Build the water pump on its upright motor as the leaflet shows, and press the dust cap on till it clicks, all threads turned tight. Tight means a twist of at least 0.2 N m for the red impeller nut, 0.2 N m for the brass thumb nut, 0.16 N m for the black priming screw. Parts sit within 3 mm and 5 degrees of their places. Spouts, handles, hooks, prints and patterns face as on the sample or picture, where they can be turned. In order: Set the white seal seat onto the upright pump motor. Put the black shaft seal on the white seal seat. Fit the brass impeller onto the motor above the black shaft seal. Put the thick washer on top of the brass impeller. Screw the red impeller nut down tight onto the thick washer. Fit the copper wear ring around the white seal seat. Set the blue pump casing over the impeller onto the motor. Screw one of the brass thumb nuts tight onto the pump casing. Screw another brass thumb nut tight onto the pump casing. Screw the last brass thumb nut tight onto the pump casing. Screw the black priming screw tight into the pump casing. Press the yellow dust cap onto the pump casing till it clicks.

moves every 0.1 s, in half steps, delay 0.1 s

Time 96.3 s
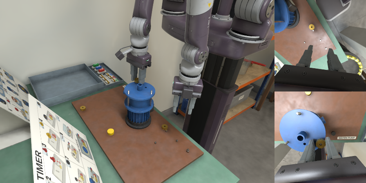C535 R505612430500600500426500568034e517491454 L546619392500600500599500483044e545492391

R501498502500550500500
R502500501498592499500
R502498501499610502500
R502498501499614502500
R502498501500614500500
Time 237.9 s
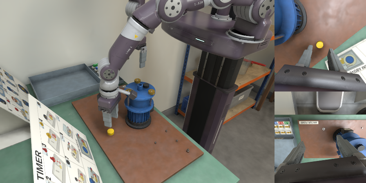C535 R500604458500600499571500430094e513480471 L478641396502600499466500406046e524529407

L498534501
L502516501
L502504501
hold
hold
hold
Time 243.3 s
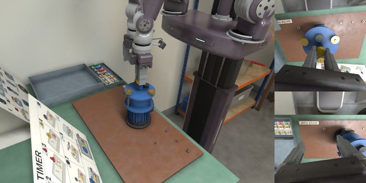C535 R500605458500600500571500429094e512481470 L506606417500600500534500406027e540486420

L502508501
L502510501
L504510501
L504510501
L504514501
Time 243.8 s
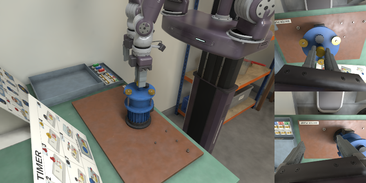C535 R500605458500600500571500429094e512481470 L506608417500600500534500406027e539488420

L504518501500500500500
L504522501
L502498501
hold
hold
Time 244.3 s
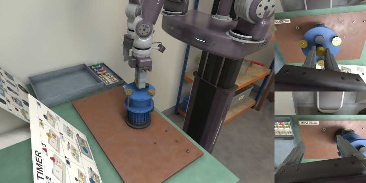C535 R499605458500600500571500429094e512481470 L506608417500600500534500406027e538489420

hold
L504498501
hold
L504500499
L504502499
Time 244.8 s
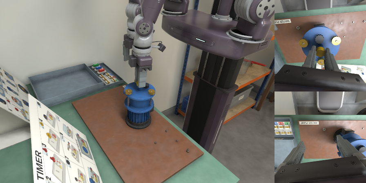C535 R500605458500600500571500429094e512481470 L506608417500600500534500406027e539488420

L506506500500506500500
L506508502500520500500
L506508502500532500500
L506506502498536499500
L506506502499526498500
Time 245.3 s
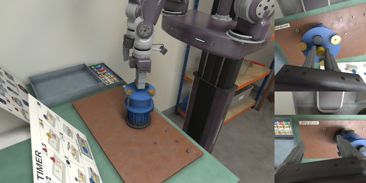C535 R500605458500600500571500429094e512481470 L506610417499600500518500402027e538489420

L506506500501500498500
L506506500501474498500
L506506500501464498500
L506506502500466500500
L506506502500480500500
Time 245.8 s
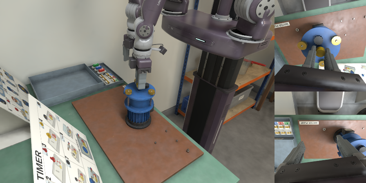C535 R500605458500600500571500429094e512481470 L507610417499600500528500404027e538490420

hold
hold
hold
L506506500
L506508500
L506512500
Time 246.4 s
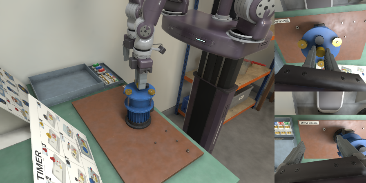C535 R500605458500600500571500429094e512481470 L507610417499600500534500406027e538490420

L506518502
L504520501
L502498501500500500500
L502498501501500498500
hold
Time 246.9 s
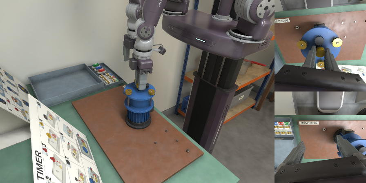C535 R500605458500600500571500429094e512481470 L507611417499600500534500406027e538490420

hold
hold
hold
L504496501501500498511
L504494499
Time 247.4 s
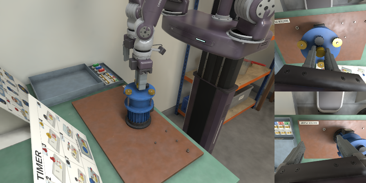C535 R500605458500600500571500429094e512481470 L507611417499600500534500406027e538490420

L506482500
L509468496
L523452484
L543444467501500498540
L562448449501500498540
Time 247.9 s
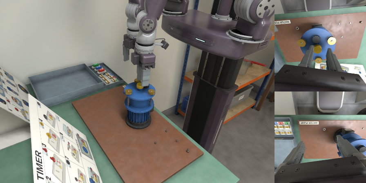C535 R500605458500600500571500429094e512481470 L510603415500600500534500406053e541485419

L576460437498500499526
L584474431498500499500
L584484433
L573494440
L562502451
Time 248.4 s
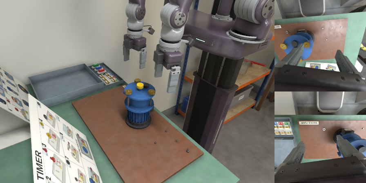C535 R500605458500600500571500429094e512481470 L529595398499600500534501406094e555474410

L542510470
L521512485
L510510495
hold
hold
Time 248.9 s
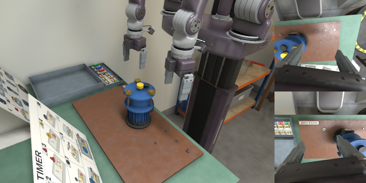C535 R500605458500600500571500429094e512481470 L536597392500600500534500406094e559474404

hold
hold
hold
L501500502
hold
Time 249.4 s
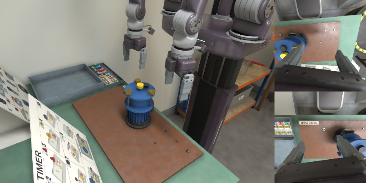C535 R500605458500600500571500429094e512481470 L536597392500600500534500406094e559475404

hold
hold
hold
hold
hold
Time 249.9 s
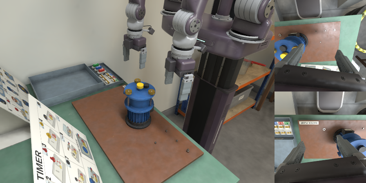C535 R500605458500600500571500429094e512481470 L536598392500600500534500406094e558475404

done
